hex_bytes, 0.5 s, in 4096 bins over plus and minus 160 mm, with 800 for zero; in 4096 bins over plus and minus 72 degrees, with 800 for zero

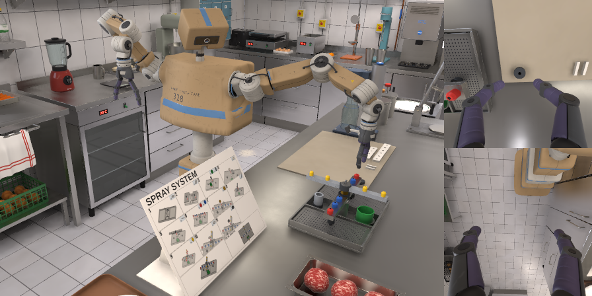R -409 485 1632, 0 100 0, 83 0 -56, 126, tips 0 -74 146, 0 74 147. L 569 668 1401, -1 100 0, 57 1 83, 51, tips 0 35 146, 0 -32 147. Base. Camera 774, 0 40 92, 100 -1 0

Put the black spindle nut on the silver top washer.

7F97FC8028008008000008008008008008008008028029498097FB800A958007E37FC8007E480C800800800
